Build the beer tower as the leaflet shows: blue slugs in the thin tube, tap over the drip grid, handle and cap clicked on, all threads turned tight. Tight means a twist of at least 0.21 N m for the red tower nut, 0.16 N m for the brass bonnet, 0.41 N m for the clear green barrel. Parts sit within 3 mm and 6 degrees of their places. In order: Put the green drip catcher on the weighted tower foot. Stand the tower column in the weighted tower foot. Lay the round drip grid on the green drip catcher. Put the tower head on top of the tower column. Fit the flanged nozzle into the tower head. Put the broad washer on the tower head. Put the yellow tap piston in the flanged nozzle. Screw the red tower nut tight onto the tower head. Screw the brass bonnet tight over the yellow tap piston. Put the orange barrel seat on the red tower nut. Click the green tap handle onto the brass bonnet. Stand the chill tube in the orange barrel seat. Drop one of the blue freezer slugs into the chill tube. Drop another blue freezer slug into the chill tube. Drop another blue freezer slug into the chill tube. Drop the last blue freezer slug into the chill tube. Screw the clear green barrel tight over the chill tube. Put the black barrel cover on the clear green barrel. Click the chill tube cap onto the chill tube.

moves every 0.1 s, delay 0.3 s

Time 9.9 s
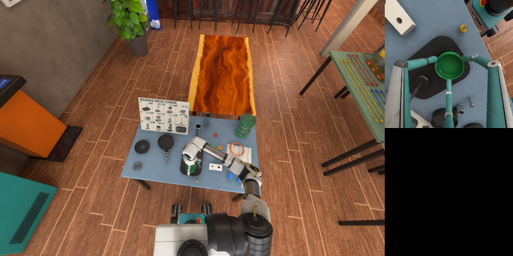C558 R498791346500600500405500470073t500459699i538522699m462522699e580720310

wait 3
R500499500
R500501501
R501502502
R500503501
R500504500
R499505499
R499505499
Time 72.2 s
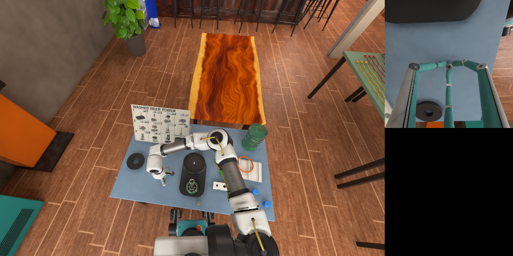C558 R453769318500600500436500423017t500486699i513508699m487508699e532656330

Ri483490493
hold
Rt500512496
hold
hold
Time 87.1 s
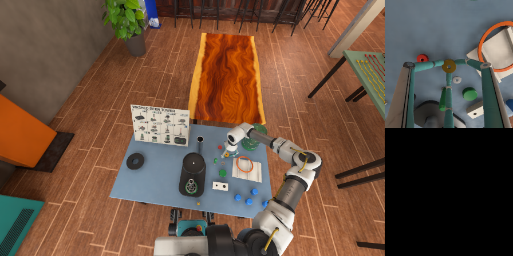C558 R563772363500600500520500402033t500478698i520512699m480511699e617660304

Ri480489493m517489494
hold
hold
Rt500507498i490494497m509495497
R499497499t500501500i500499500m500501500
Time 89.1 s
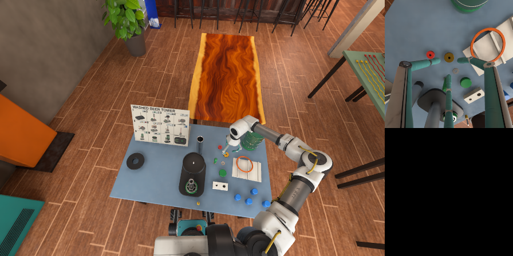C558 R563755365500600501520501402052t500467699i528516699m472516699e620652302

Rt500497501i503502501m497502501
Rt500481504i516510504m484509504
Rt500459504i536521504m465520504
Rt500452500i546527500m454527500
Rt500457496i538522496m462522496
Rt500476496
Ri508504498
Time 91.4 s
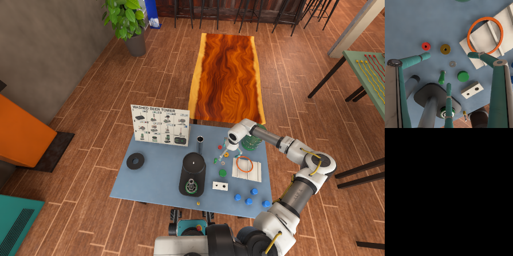C558 R560754357500600501520501402112t500439699i554531699m445532699e622651300

R495505491t500512481i490494484m510494489
R496505492t500512471i490494473m510494480
R497507492t500511477i490494475m511494472
R497508493t500504488i497498487m508495480
R496509494t500503497i498499495m502499489
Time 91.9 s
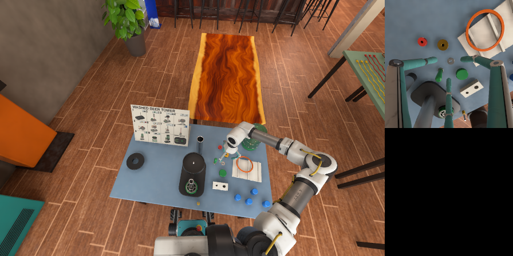C558 R558756352500600501520501402066t500462690i534519692m464521695e622651299

R496509494i501501500m498501501
R497509495t500505498i496498497m502499500
R498509496t500501500i500500499m502499499
R498509497t500502499i496498498
R499510498t500498501i501500501
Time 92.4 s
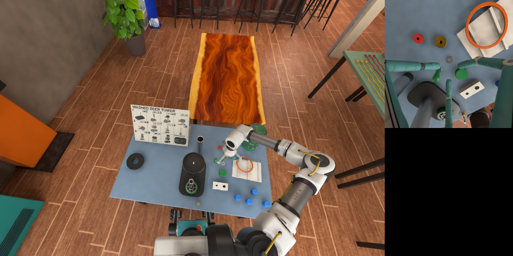C558 R557760349500600500520500402045t500472668i525515668m474515668e622653299

R499510498
R499510498
R499510499
R499510499
R499510499
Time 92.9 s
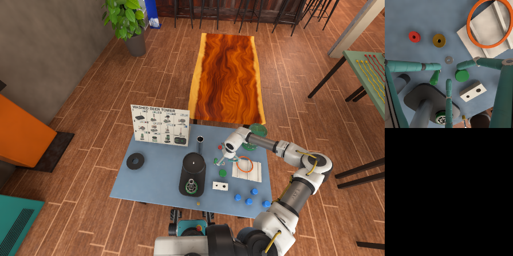C558 R556765348500600500520500402041t500473667i523513667m476514668e622655300

R499509499
hold
R499502500
hold
R499499499
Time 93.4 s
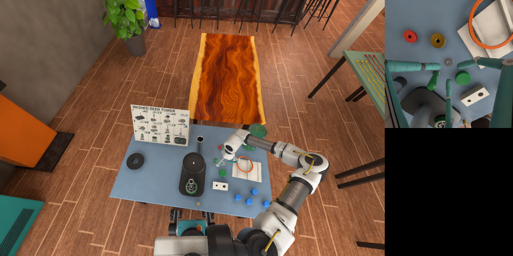C558 R556770348500600500520500402042t500473667i524514668m476514668e621657301

hold
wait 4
R499507499i499500500
R499516499
R500526499
R500529499e493514506
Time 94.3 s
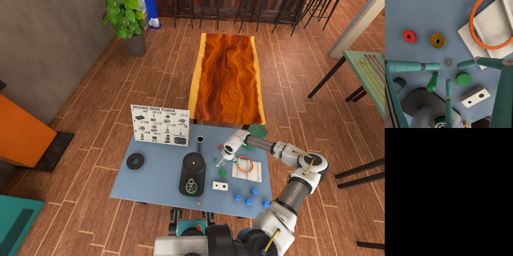C558 R556771348500600500520501402042t500473667i524514668m476514668e621657301

R500525499e494512505
R500518498e495509504
R499510499
hold
R499500499
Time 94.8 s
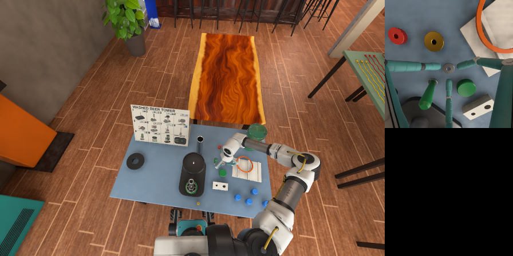C558 R556781348500600500520500402041t500473667i523514668m476514668e618662303

hold
hold
hold
R499499499
R499500499
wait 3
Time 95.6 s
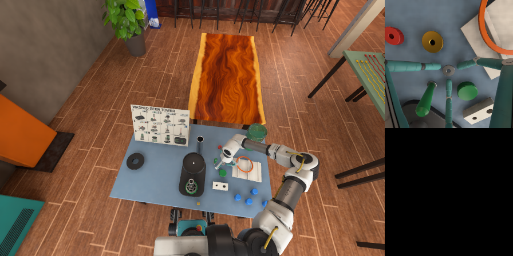C558 R557784348500600500520501402041t500473667i523514668m476514668e618663304

Rt500503500i497498500m502499500
Rt500505500i496497500m504497500
Rt500505500i496497500
Rt500505500i495497500m504498500
Rt500505500i495498500m505498500
Rt500505500i495498500
Rt500505500i495497500m504497500
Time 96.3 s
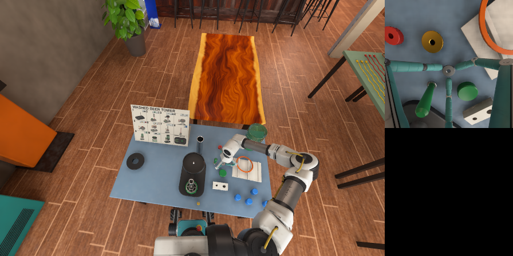C558 R556784348500600501520501402033t500477667i519511668m480511667e618663304

Rt500501500i499499500m501499500
R499500499t500502498i496498497m504498498
Rt500502498i495497496m505497497
hold
hold
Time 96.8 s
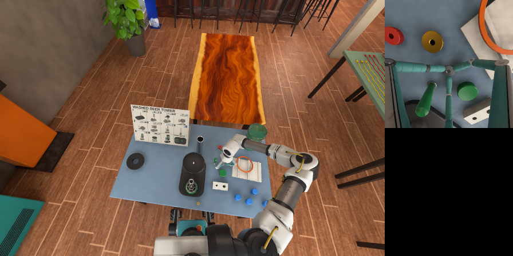C558 R557784348500600501520501402022t500484667i515509669m483509668e618663304

R500495499
R500492499
R500488499i496498498m504498498
R499488499t500502500i497499499m503499499
R499491499
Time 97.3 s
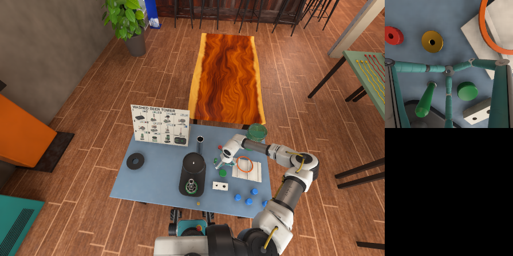C558 R557784348500600500520501402022t500483666i515508667m484509667e618663304

Rt500502499
hold
hold
R499490500
R499480500
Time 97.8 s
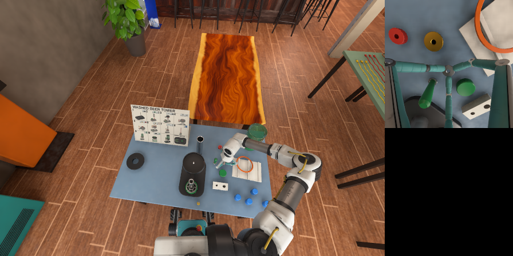C558 R557781348500600501520501402022t500483667i515508668m484509667e619662303

R499464500
R499452498
R499445499e510476489
R496445498
R492451497
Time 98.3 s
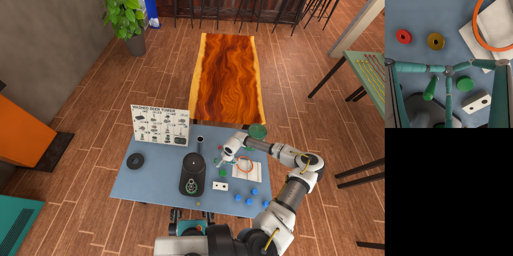C558 R557775348500600501520501402022t500483667i515508668m484509667e620659302

R486457495
R478457493
R470453492
R465450491e488478510
R464451490e484476512
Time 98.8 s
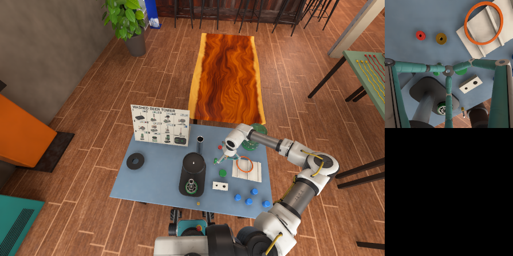C558 R555753347500600501520501402022t500483667i515508668m484509667e623650298

R467458490
R469464491
R472474492
R473480493
R469486492
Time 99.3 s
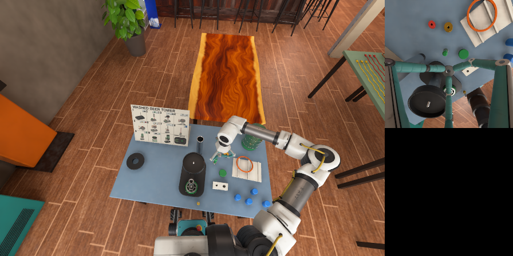C558 R541733344500600501520501402022t500483667i515508668m484509667e617640303

R463489489
R454493487e468493522
R448495485e463493524
R448497486e462493523
R454499487e466495519
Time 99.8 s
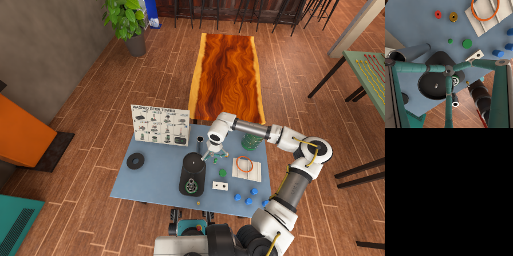C558 R528725341500600501520501402022t500483667i515508668m484509667e609636309

R464503490
R474509492
R484517495
R490524496
R495526497
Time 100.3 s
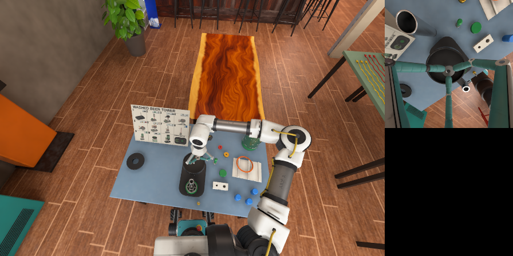C558 R508723335500600501520501402022t500483667i515508668m484509667e593632319

R497523498
R499514499
hold
hold
hold
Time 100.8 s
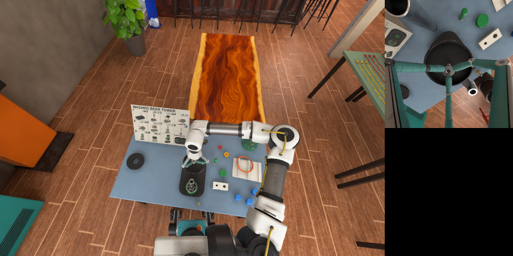C558 R504733333500600500520500402022t500483667i515508668m484509667e588637322

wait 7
R498499499
hold
hold
hold
hold
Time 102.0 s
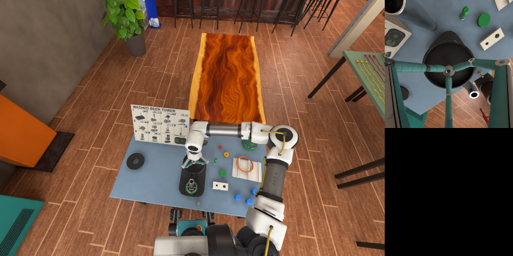C558 R503735334500600501520501402022t500483667i515508668m484509667e588638322

R499500499
R500501499
R500503499
R500504499
R499505499
R499505499
R499504499
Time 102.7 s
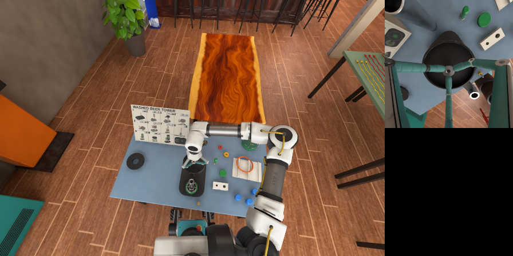C558 R504735334500600500520501402022t500483667i515508668m484509667e588638322

R499504499
R499504499
R499505499
R499505499
R499505499
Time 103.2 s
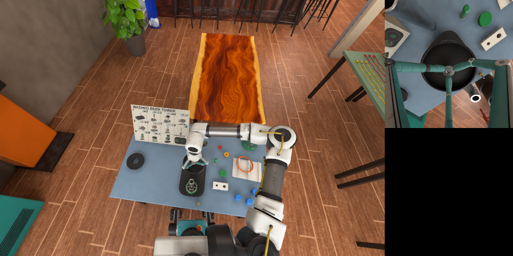C558 R504738334500600500520500402022t500483667i515508668m484509667e588639323

R499504499
hold
Ri497500499m503498498
hold
hold
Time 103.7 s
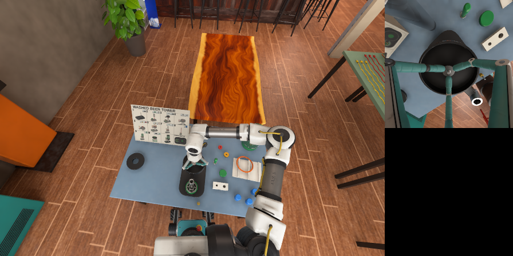C558 R504740334500600500520500402022t500483667i515508668m484509667e588641323

Rt500501499i498500499m501499499
Rt500501500i500499500m500500501
Rt500499500i501500500m499501500
Rt500498500i502500500m498501500
Rt500497500i503501500m497502500
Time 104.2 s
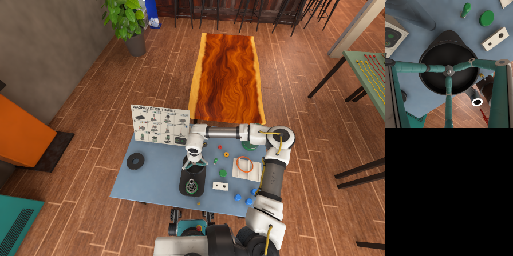C558 R504741334500600500520501402022t500483667i515509668m484509667e588641323

Rt500492500i507504500m494504500
Rt500491501i507505500m494503500
hold
hold
hold
